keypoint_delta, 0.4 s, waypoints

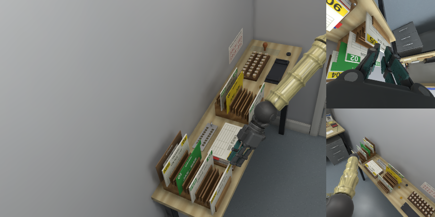R 105 1145 818, -56 74 -37, 26 -27 -93, 15. Base. Camera 1317, -12 70 71, 99 17 0

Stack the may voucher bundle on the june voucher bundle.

R423456453568541522593556532 B500500500
